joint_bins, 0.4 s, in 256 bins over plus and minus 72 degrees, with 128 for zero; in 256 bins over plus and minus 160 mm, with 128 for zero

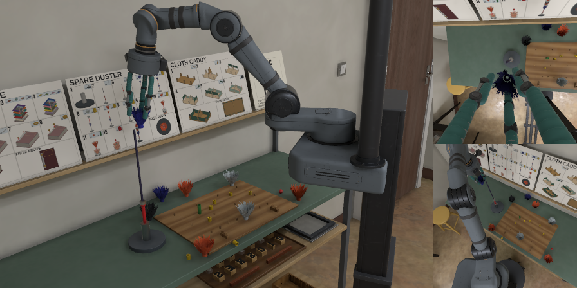R joints -9 -9 28 64 -29 89 154, 661 158 519, 22 2 -97, 31 -95 5, 45. Torso joints 986. Base. Camera -136 1270 888, 40 -85 -35, -91 -41 -4

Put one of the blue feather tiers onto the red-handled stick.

128 129 130 125 128 129 127 78 128 128 128 128
